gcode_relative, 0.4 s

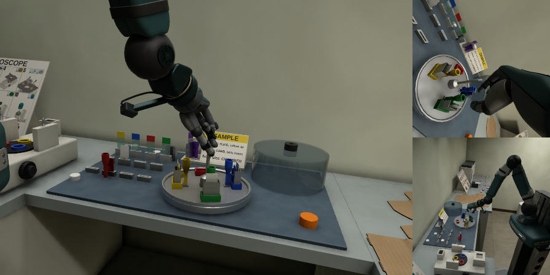R 396 -354 138, -3 -49 -87, 95 -28 13, 14, tips 15 26 124, 15 67 126, 6 43 74. Base. Camera -186 -270 313, 96 -12 -26, -10 -99 7

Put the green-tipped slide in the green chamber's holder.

G91 G1 X0.0 Y0.0 Z0.0 A0.0 B0.0 C0.0 S0.0
M100 (thumb) 15.9 23.0 -4.4
M100 (index) 5.0 -18.9 -5.9
M100 (middle) -0.5 -1.6 7.0
